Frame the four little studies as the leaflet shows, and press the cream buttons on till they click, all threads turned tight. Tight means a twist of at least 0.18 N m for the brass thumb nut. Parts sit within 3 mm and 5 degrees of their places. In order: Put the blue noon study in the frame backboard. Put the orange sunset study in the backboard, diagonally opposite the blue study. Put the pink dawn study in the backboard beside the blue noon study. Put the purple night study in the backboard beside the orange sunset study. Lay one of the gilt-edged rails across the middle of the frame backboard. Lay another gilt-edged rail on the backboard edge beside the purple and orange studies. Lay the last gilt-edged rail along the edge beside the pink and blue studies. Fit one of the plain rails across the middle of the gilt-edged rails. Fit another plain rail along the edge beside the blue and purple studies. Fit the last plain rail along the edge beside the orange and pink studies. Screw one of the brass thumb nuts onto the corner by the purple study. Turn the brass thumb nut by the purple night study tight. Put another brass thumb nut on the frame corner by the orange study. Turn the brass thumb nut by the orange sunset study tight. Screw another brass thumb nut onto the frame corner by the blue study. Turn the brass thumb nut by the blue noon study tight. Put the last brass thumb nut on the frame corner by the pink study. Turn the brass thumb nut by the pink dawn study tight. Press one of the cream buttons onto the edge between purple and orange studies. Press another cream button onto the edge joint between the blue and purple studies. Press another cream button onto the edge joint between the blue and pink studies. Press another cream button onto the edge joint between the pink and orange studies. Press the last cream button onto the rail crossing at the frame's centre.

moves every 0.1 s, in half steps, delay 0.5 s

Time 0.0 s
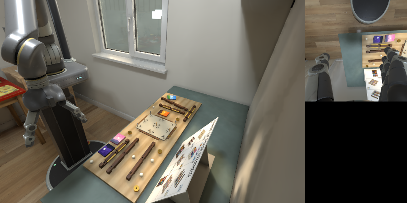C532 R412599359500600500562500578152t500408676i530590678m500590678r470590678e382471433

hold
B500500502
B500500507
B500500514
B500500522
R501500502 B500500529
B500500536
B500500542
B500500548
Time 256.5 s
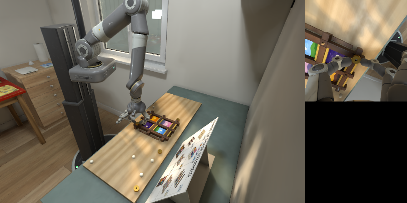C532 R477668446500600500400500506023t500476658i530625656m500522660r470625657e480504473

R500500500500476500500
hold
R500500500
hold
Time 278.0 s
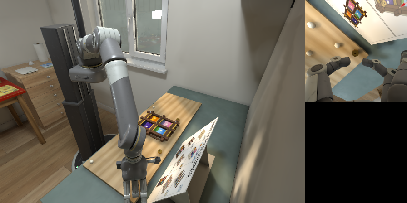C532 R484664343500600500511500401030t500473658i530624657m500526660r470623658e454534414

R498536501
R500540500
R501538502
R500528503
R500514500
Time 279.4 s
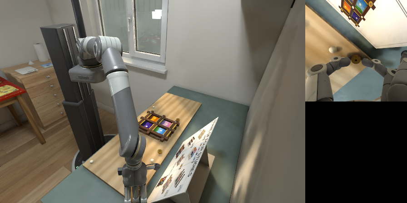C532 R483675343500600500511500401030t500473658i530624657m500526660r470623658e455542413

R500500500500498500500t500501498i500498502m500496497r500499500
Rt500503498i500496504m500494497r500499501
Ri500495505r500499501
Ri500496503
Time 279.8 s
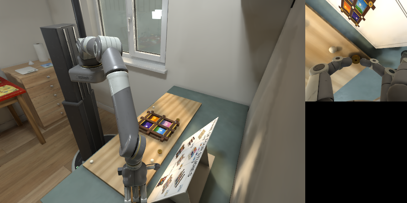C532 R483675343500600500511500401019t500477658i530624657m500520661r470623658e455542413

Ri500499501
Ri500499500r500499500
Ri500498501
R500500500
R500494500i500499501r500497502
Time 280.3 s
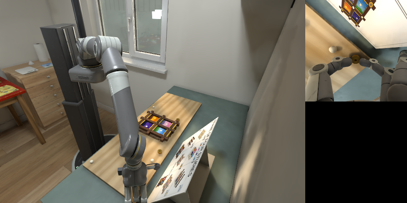C532 R483675343500600500512500401018t500477658i530621660m500518659r470621661e455542413

R500478500
R500456500
R500436500t500505498i500498501m500494498r500498502
R501420502
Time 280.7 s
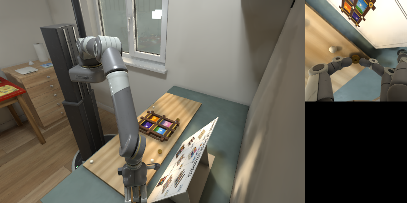C532 R483675343500600500512500401018t500477658i530618663m500518660r470619661e455542413

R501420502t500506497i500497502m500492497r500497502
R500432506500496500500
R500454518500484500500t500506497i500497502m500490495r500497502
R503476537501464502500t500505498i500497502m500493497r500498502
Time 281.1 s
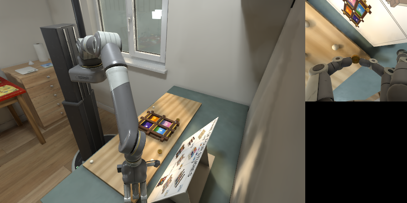C532 R483668343500600500512500401018t500477658i530617663m500518660r470617663e455538414

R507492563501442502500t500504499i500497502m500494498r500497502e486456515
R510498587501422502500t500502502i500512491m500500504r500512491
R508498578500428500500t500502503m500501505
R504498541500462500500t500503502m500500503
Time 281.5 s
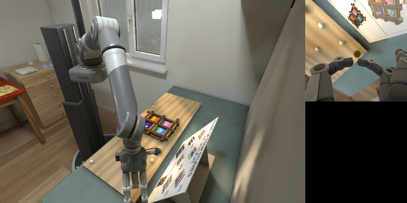C532 R484652344500600499515499401007t500481656i530614665m500512658r470614665e453525417

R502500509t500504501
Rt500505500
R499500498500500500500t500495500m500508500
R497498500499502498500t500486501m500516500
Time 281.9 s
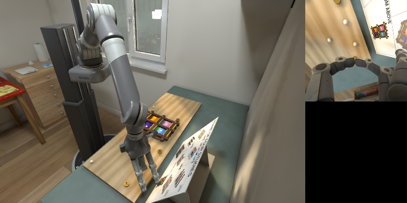C532 R485651359500600500558500419000t500485656i530618662m500508658r470619662e451514421

R496498498502508496500t500482501m500519500
R495500494508518491500t500486501
R489500488511530485500
R484500485513542478500t500496500
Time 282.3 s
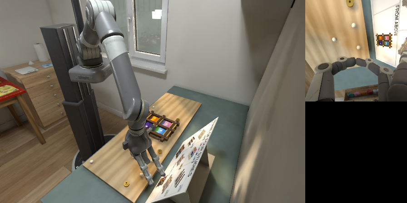C532 R485651362500600500566500425000t500488658i530624657m500509660r470625657e450512423

R481500485512548474500
R478502484510552469500t500499499
R478502484509554468500
R480500483505556466500
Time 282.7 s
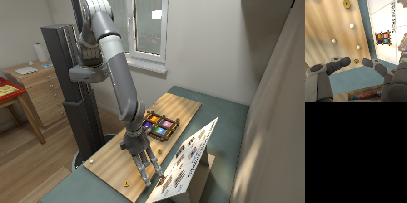C532 R485650361505600502559499419032t500472659i530624657m500527660r470625657e447511421

R481500485502554466500
R481500487498552467500
R482502489495548470500
R485504492494540476500
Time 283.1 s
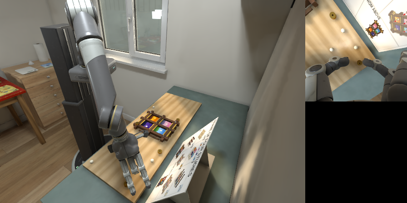C532 R481651358526596505525498403036t500470658i530624657m500529660r470625657e435511415

R489508494494534478500
R490510495494530481500
R489518496494528484500
R492530497492526485500e366624493
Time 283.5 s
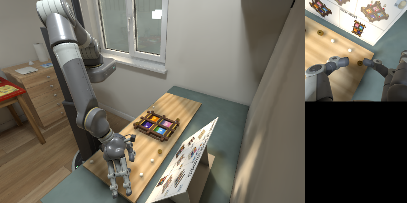C532 R478651354548587490484498401036t500470658i530624657m500529660r470625657e414511410

R495540494491522487500e390632499
R498550494494514490500e435618499
R502556499496506495500e465590499
R501552502499502498500e483566499
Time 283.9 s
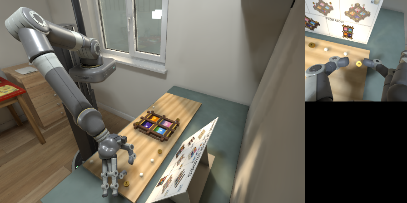C532 R475652352555579474459498409036t500470658i530624657m500529660r470625657e387520406

R498540501e492546499
R498522501
R501510502
hold
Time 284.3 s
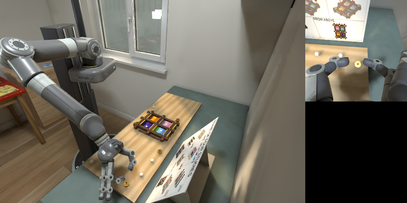C532 R474662351557573463447498415036t500470658i530624657m500529660r470625657e366544405

hold
hold
R493502492502500499500
R490506485
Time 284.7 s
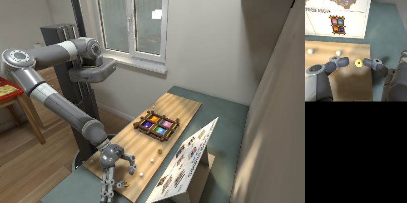C532 R474669351557573462446498416036t500470658i530624657m500529660r470625657e364555404

R491514487502500499500
R496524495
R499530498
R500528500
R500520500
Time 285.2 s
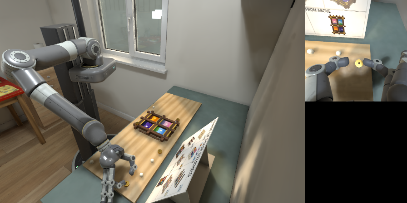C532 R474669351557573462446498416036t500470658i530624657m500529660r470625657e364555404

R500510500
hold
hold
hold
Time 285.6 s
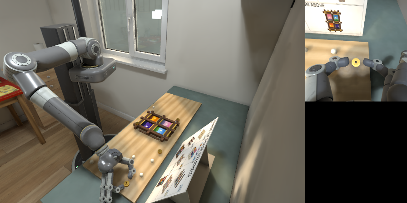C532 R473674349558573463446499416036t500470658i530624657m500529660r470625657e364559404

R498504501t500501500m500498499
R498500501t500504499i500496504m500492497r500497503
R496500501t500508498i500493506m500487495r500493506
R494498502t500508497i500493506m500487495r500491507
R494498505t500499502i500504497m500504503r500502498
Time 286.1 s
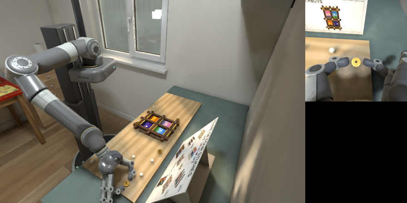C532 R473676349558573463446499416036t500470657i530624657m500529660r470625657e364561404

R495500504m500508504r500503497
R497502503t500496502m500509504r500506495
R500502500m500504501r500504497
Rr500502498
Rt500498501
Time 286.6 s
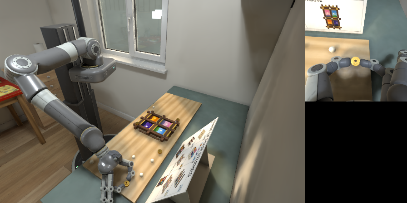C532 R472676349557573463446499416020t500475656i530619662m500518656r470620661e364561404

R500500500t500505501m500495500
Rt500505501
Rm500495500
Rt500503500m500495500
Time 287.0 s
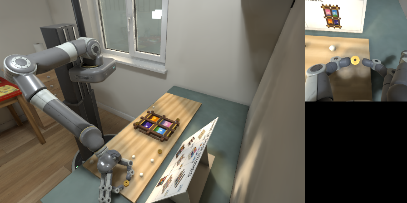C532 R471676349557573463446499416031t500473657i530624657m500527660r470625657e363561405

Rt500502500m500495500
Rt500502500m500499500
Rt500500499i500499501m500497498r500503497
Rt500502498i500494505m500493496r500500499
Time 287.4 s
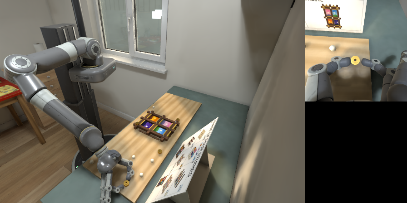C532 R471676349558573463446499416025t500475658i530625657m500523660r470621660e363561405

Rt500500499i500493506m500496498r500498501
Rt500503499i500493506m500495499r500499501
Ri500493505r500499501
Rt500504498i500494504m500494498r500499501
